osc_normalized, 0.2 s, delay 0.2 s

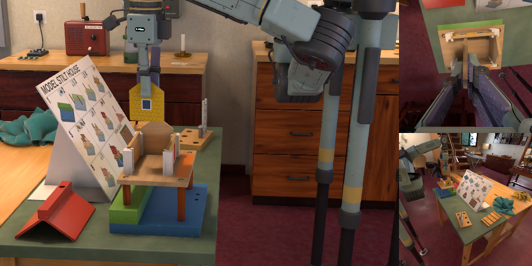R 581 281 277, 1 0 -100, -18 -98 0, 5. Base. Camera 485 1316 510, -1 -95 -30, -100 1 1

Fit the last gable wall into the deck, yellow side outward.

[0.000, 0.029, -0.098, 0.003, -0.006, 0.008, 1.00, 0.000, 0.000, 0.000]
